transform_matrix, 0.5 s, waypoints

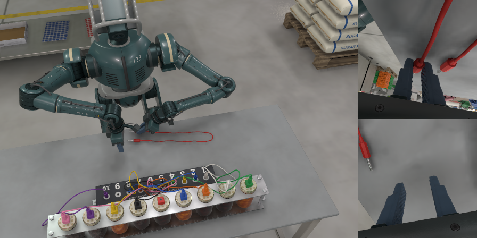R 409 -84 925, 1 1 -100, 99 -17 0, 36. L 285 12 848, -19 -68 -71, 96 -27 0, 14. Base. Camera 1261 -49 2050, -63 16 -76, 26 97 -1
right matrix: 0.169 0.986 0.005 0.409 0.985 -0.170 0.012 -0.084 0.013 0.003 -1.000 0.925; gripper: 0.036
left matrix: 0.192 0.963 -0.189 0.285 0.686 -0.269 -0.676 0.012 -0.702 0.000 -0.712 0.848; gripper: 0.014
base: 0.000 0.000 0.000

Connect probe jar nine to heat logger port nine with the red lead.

right matrix: 0.210 0.976 -0.057 0.368 0.943 -0.218 -0.251 -0.026 -0.257 -0.001 -0.966 0.919
left matrix: 0.192 0.963 -0.189 0.332 0.684 -0.269 -0.678 0.143 -0.704 0.001 -0.711 0.893; gripper: 0.000
